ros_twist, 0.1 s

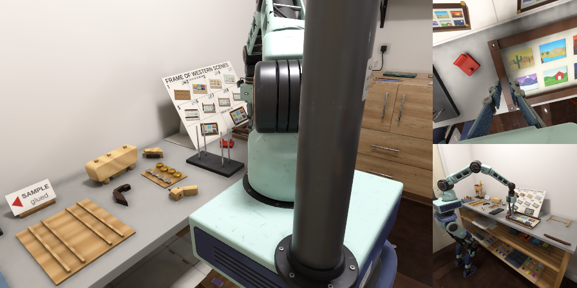R 436 -483 57, 0 0 -100, 1 -100 0, 21. Base. Camera -171 378 477, 63 -66 -41, -74 -66 -6

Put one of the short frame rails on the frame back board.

twist: {linear: {x: -0.001, y: 0.003, z: -0.028}, angular: {x: 0.00, y: 0.00, z: 0.00}}
gripper: {position: 0.000}
cmd_vel: {linear: {x: 0.000, y: 0.000}, angular: {z: 0.00}}
